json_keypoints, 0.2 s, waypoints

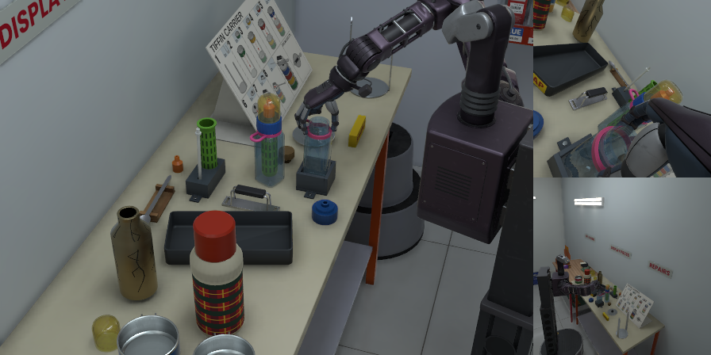R 441 -108 1011, 0 0 -100, 79 62 0, 52, tips 13 4 105, 20 69 105, 5 69 105, -8 34 53, -17 33 48. Base. Camera -338 1240 2030, 45 -66 -60, -83 -56 -1
{"arm": {"points": [441.2, -108.0, 1130.5, 412.8, -130.4, 1010.5, 469.4, -85.8, 1010.5], "thumb": [12.7, 4.3, 105.0], "index": [19.7, 68.8, 105.5], "middle": [5.3, 68.9, 105.2], "ring": [-8.4, 33.9, 53.2], "little": [-17.4, 32.7, 48.1]}, "base": [0.0, 0.0, 0.000]}

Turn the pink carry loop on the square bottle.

{"arm": {"points": [441.2, -108.3, 1129.1, 418.9, -125.8, 1009.1, 463.3, -90.8, 1009.1], "thumb": [12.7, 18.2, 104.0], "index": [19.7, 60.0, 104.1], "middle": [5.4, 61.1, 103.0], "ring": [-8.4, 34.0, 51.6], "little": [-16.9, 33.6, 46.6]}, "base": [-0.1, 0.0, 0.000]}
